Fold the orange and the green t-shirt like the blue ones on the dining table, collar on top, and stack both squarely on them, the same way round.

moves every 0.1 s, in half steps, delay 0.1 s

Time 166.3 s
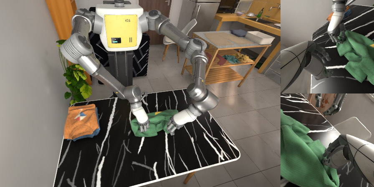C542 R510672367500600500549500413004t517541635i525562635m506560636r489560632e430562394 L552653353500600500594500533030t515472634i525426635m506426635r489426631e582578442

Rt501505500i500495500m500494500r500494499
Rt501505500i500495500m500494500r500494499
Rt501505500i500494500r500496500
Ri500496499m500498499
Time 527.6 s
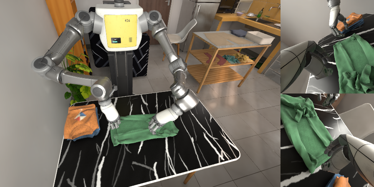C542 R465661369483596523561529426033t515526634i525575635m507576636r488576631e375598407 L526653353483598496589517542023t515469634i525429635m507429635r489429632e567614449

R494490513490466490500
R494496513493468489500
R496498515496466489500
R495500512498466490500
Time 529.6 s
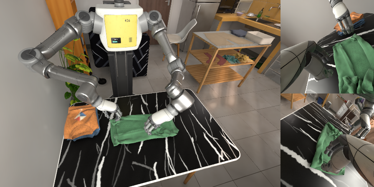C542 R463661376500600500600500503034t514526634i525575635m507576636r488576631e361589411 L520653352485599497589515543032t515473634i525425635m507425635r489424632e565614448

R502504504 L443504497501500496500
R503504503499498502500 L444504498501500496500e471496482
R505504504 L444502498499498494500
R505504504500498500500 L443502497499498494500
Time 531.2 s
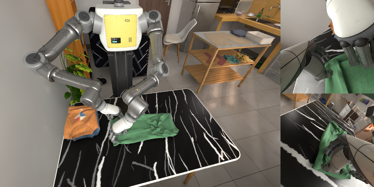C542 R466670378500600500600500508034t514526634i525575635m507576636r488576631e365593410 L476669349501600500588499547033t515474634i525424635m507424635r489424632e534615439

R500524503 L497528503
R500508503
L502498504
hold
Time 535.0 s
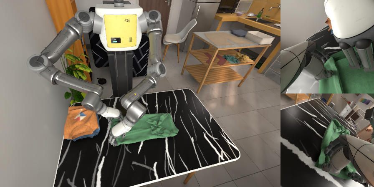C542 R466676378500600500600500508032t515526634i525574635m506574635r488575631e367597411 L475676349500600500588500547032t515474634i525425635m506426635r489425632e531617439

R499506502t501503500i500495500m500496500r500496500 Lt501495500i500504500m500504500r500506500
R499504502t501505500i500495500m500496500r500496500 Lt501495500i500504500m500504500r500506500
Ri500495500m500496501r500496500 L500504503t501495500i500505500m500504500r500506500
Rt501504500i500495500m500496501r500496500 Lt501495500i500505500m500504501r500506500
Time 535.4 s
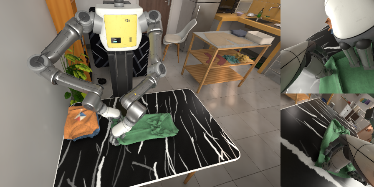C542 R466676378500600500600500508022t515530634i525569635m506569635r488569631e368597410 L475676349501600500588500548022t515469635i525431635m507432635r489433632e531617439

Rt501505500i500495500m500496501r500496500 Lt501494500i500505500m500504501r500506500
R499506502t501505500i500494500m500495500r500496500 Lt501494500i500505500m500504501r500506500
Rt501505500i500494500m500495500r500496500 Lt501493499i500505500m500505500r500506500
Rt501505500i500494500m500495500r500496500 Lt501492499i500506500m500505500r500506500
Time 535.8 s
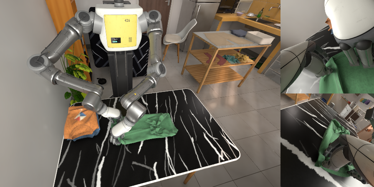C542 R466676378500600500600500508012t516535635i525562636m506563635r488564631e368597410 L475676349501600500588500548013t516466635i525436636m507437635r489441632e530617439

Rt501506500i499493500m500496501r500496500 L502504504t501497499i500506500m500505500r500506499
Rt501506499i499493499m500496500r500496500 Li499507499m500505500r500505499
Rt501507499i500492498m500495500r500496500 L503504503i499508499m500505500
R496504502t501506499i500494498m500495500r500495500 Li500507499m500505500
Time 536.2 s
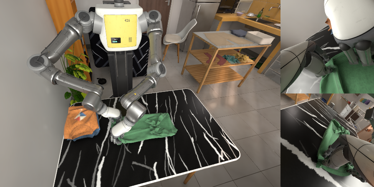C542 R466676378500600500600500508004t516538635i525556636m506558635r488559631e368597410 L475676349501600500588500547007t516465635i525442636m507442635r489447631e530617439

Rt501507498i499495498m500499499r500495500 Li500507499m500506500
R499506502t503525490i495486494m500494496r500494500 Lt501491498i499505498m500502499
Rt505541480i493478489m499489494 Lt503473491i496513494m499506496
Rt507547474i493472486m499486493 Lt506458481i493521490m499510494
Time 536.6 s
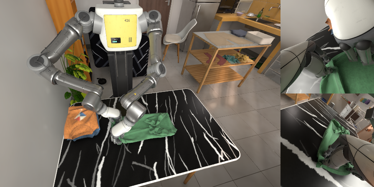C542 R466676378500600500600500508000t517540635i525555636m507557635r488553631e367597410 L475676349501600500588500547004t516466635i526446635m507445636r489448631e530617439

Rt507546474 Lt507453475i492526487m499513493
Rt507545474 Lt507454475
Rt507546473i492473485 Lt507452474i492525486m497515492
Rt507546473 Lt507452474i492525486m496515493
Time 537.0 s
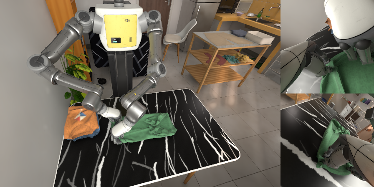C542 R466676378500600500600500508000t517540635i525554636m506556635r488551631e368597410 L475676349501600500588500548001t516464635i525448635m509445635r489448631e531617439

Rt507546473m499486493 Lt507452474
Rt507546474 Lt507452474
Rt507546474 Lt507452474
Rt507546474 Lt507452474
Rt507546474 Lt507452474m499516491
Rt507546474 Lt507452474
Rt507546474 Lt507452474
Rt507545474 Lt507452474
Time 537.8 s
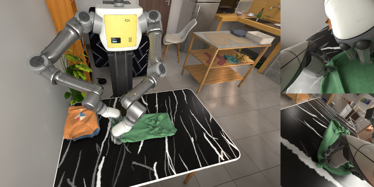C542 R466676378500600500600500508000t517542635i526555636m505556635r488551631e368597410 L475676349501600500588500547001t516464635i526447635m506445636r489448631e531617439

Rt507545473 Lt507452474
Rt507545474 Lt507452474
Rt507545474 Lt507452474
Rt507545474 Lt507452474
Rt507545474 Lt507452474
Rt507545474 Lt507452474
Rt507545474 Lt507452474
Rt507545474 Lt507452474
Rt507545474 Lt507452474
Rt507545474 Lt507452474
R500500503t507545474 L503500503t507452474
R502492501500502503500t507545474 L503490503500500503500t507452474
R504482501499504504500t507545474 L505482504499502504500t507452474
R507474504t507545474 L506474505499502504500t507452474
R507472504497502503500t507545474 L506472505499502504500t507452474
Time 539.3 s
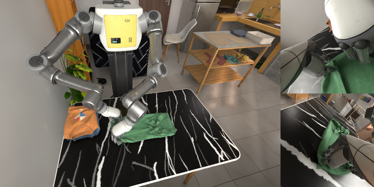C542 R466674378498600500600502507000t517542635i526555636m505555635r488551631e367596410 L475674349499600500588501547001t516464635i526447635m507445636r489448631e532617439

R506474502t507545474 L506474505t507452474
R507476504500502503500t507545474 L507476504500502503500t507452474
R510476503500502503500t507545474 L507476504500502503500t507452474
R513476503499502504500t507545474 L509476505499502504500t507452474
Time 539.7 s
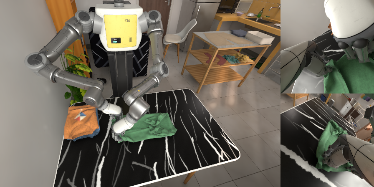C542 R468669378496600499600504505000t517542634i526555636m505555635r488551631e367594409 L477669349497600499589503546001t516463635i526447635m507445636r489448631e535617440

R513476506t507545474 L512476505t507452474
R515476507499502502500t507545474 L512476505500500503500t507452474
R515476504497502503500t507545474 L511476506500502503500t507452474
R510480503t507545474 L509480505t507452474
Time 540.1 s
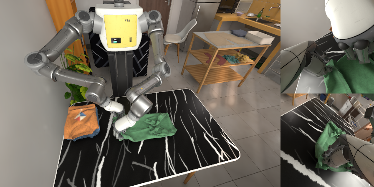C542 R470664378494600499600506504000t517542634i526555636m505555635r488551631e369592408 L478664350494600499589506545001t516463635i526447636m507445636r489448631e538616440

R507490504t507545474 L506488502499500502500t507452474
Rt507545474 Lt507452474
R500498503t507545474 Lt507452474
Rt507545474 Lt507452474
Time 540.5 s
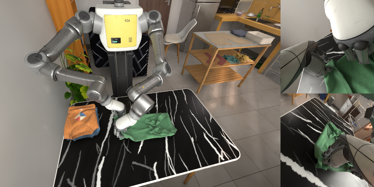C542 R471662378493600498600507504000t517542634i526555636m505555635r488551631e370591407 L479662350493600498589507544001t516463635i526447636m507445636r489448631e540616440

Rt507545474 Lt507452474
Rt507545474 Lt507452474
R505496504t507545474 L505494504t507452474
R516482505500502503500t507545474 L513482506499500504500t507452474
R525470507499502507500t507545474 L521472509499500507500t507452474
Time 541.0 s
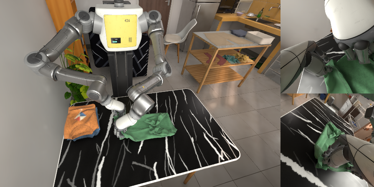C542 R472662379493600498600507504000t517542634i526555636m505555635r488551631e370591407 L480661350493600498589507544001t516463635i526447636m507445636r489448631e540616440

R529464508498502506500t507545474 L525468510499500507500t507452474
R528466510498504506500t507545474 L526466509498500509500t507452474
R528466510498504506500t507545474 L525466507498500509500t507452474
R528466510498502506500t507545474 L526468509499500507500t507452474
